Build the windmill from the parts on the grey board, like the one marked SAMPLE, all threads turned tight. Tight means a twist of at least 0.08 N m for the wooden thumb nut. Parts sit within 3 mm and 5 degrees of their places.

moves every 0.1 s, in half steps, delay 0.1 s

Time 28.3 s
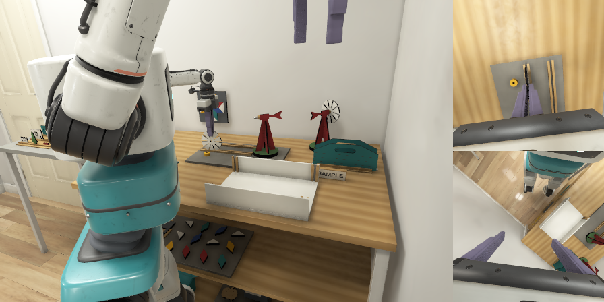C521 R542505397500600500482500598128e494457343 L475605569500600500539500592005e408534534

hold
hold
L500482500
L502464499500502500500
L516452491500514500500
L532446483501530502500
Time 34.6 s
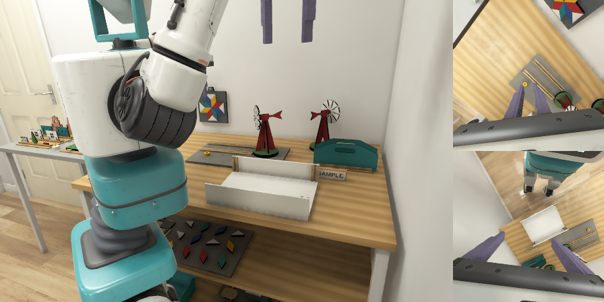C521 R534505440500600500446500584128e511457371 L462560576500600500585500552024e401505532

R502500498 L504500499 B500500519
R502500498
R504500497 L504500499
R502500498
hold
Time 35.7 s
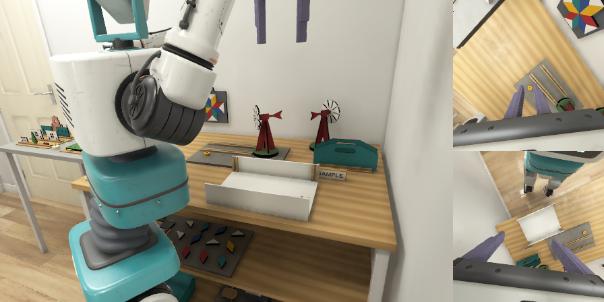C521 R533505443500600500443500582128e512457373 L459562576500600500579500561024e399506531

L521534482500464500500
L515536483500464500500
L513538483500464500500
L511540482500464498500
L511540482500464498500
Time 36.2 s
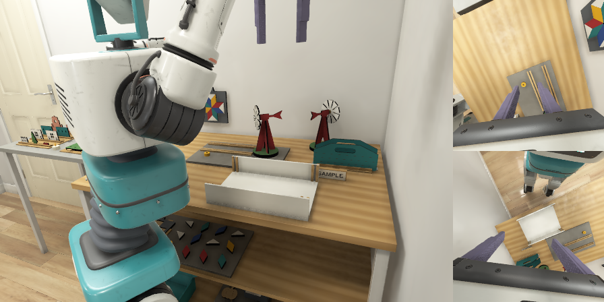C521 R533505443500600500443500582128e512457373 L464571571499600500554500584050e399509532

L509538482500464500500e498504500
L509540482500464500500e500500500
L509540482500464500500
L505540483500462500500
L505540483500462498500
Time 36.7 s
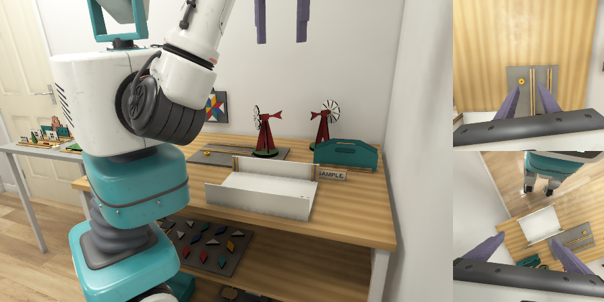C521 R533505443500600500443500582128e512457373 L466582566499600501521500598050e399510532

L505540485500464498500
L505540485500464500500
L505542483498464500500
L505542483500464500500
L503542485500464500500
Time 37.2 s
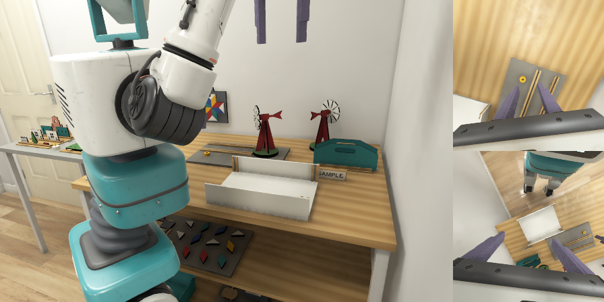C521 R533505443500600500443500582128e512457373 L468595561499600500483500598050e400514533

L503542485500464498500
L503542485500464498500e504504501
L502542487500464500500
L504540487500464500500
L502542489500464500500e500524502
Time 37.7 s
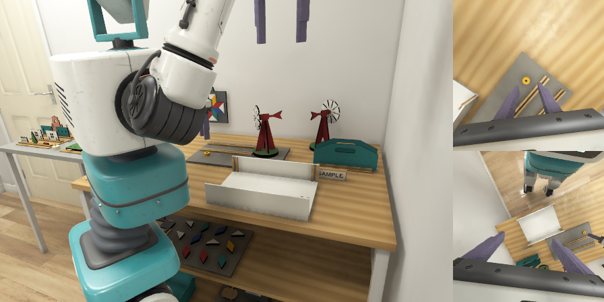C521 R533505443500600500443500582128e512457373 L468606558500600500453500588050e401516533

L501540492500466500500
L499530496500478500500
L500518500500492498500
hold
L500502500
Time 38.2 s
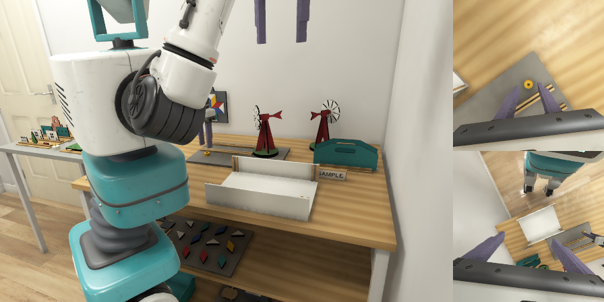C521 R533505443500600500443500582128e512457373 L468614556500600500436500577050e402520534

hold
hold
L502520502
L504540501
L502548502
